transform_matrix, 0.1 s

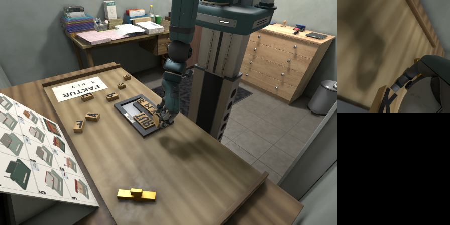R 520 117 105, 23 -43 -87, 52 81 -27, 30, tips 15 15 124, 16 76 125, 7 45 65. Camera 894 470 534, -60 -51 -62, -67 74 4
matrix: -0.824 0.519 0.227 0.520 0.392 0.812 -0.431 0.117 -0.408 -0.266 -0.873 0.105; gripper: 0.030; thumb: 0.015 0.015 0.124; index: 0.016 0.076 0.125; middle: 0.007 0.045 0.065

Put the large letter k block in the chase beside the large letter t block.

matrix: -0.925 0.320 0.203 0.520 0.177 0.839 -0.514 0.098 -0.335 -0.440 -0.833 0.106; gripper: 0.015; thumb: 0.015 0.021 0.123; index: 0.016 0.070 0.125; middle: 0.007 0.045 0.064
